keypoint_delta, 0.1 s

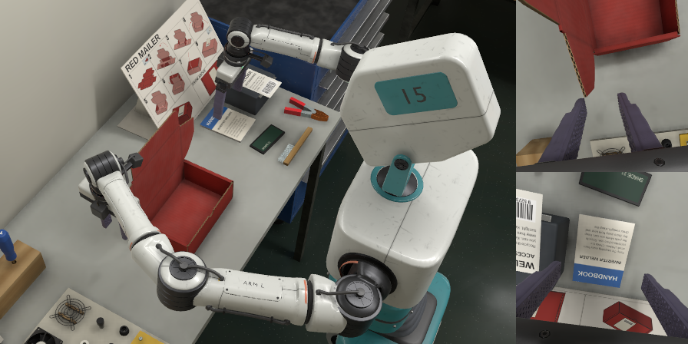R -7 1378 1369, -10 99 5, -43 0 -90, 116. L -252 1324 888, -1 99 13, 86 8 -50, 45. Base. Camera 1477, 4 78 63, 100 -6 0

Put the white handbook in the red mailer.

R500500500 L499500502498501503496499499 B500500500
